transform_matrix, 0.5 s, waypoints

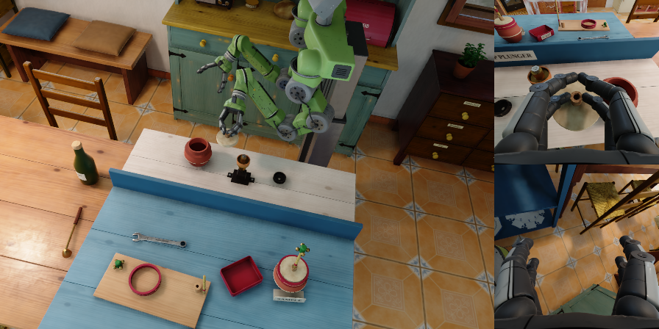R 504 -134 75, 55 37 -74, 81 -45 38, 126, tips 18 -74 147, 18 74 147, -18 74 147, -18 -74 147. L 363 322 191, 17 85 -51, 98 -21 -2, 0, tips 18 8 146, 18 -5 146, -18 -16 146, -18 16 146. Base. Camera 293 1427 1363, -2 -63 -78, -99 -9 9
right matrix: 0.197 0.809 0.554 0.504 0.810 -0.452 0.373 -0.134 0.552 0.375 -0.744 0.075; gripper: 0.126; thumb: 0.018 -0.074 0.147; index: 0.018 0.074 0.147; middle: -0.018 0.074 0.147; ring: -0.018 -0.074 0.147
left matrix: 0.123 0.978 0.169 0.363 0.491 -0.208 0.846 0.322 0.862 -0.021 -0.506 0.191; gripper: 0.000; thumb: 0.018 0.008 0.146; index: 0.018 -0.005 0.146; middle: -0.018 -0.016 0.146; ring: -0.018 0.016 0.146
base: 0.000 0.000 0.000

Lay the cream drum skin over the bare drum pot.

right matrix: 0.198 0.810 0.553 0.504 0.810 -0.453 0.373 -0.134 0.552 0.374 -0.745 0.075
left matrix: 0.154 0.951 0.269 0.455 0.453 -0.310 0.836 0.338 0.878 -0.007 -0.479 0.182; thumb: 0.018 0.005 0.145; index: 0.018 -0.002 0.144; middle: -0.018 -0.011 0.145; ring: -0.018 0.011 0.145
